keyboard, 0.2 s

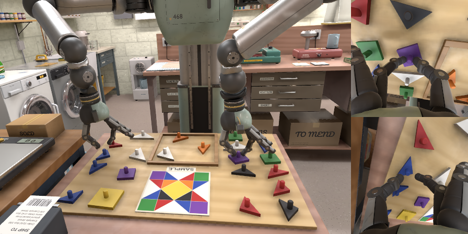R -269 380 781, 9 99 4, 92 -10 37, 22, tips 0 -21 145, 23 96 135, 0 19 146, -23 96 135. L 176 405 716, 10 99 0, -99 10 14, 12, tips 0 16 145, 23 -99 133, 0 -14 147, -23 -99 132. Base. Camera 1243, -2 36 93, 100 6 0

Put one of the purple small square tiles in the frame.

L> r3 x12
